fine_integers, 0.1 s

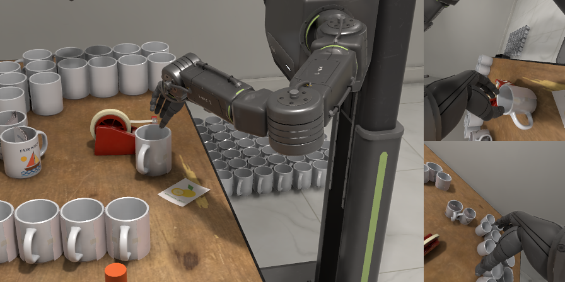R 535 -193 1152, 0 0 -100, 100 0 0, 81, tips 13 -10 103, 18 89 104, 3 90 105, -11 90 102, -24 88 86. L 410 77 950, 36 -21 -91, 34 94 -8, 25, tips 11 -19 104, 18 -57 105, 4 -56 105, -10 -57 103, -22 -40 91. Camera 629 1444 1654, -20 -85 -48, -98 22 2
53510,-19306,115232,-22216,-22195,23,8060,1252,-1034,10329,1775,8898,10428,330,8961,10528,-1056,8989,10218,-2367,8784,8577,41008,7695,94972,4497,26948,-2118,2482,1119,-1901,10397,1756,-5659,10549,385,-5626,10535,-1018,-5667,10265,-2232,-4044,9098

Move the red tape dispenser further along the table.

53493,-19307,115243,-22225,-22204,13,8060,1252,-1034,10329,1776,8898,10428,330,8961,10529,-1056,8989,10218,-2367,8783,8577,41143,7301,94931,4394,26980,-2039,2610,1173,-1740,10447,1744,-5969,10518,383,-5981,10533,-1017,-6021,10214,-2331,-4802,9201
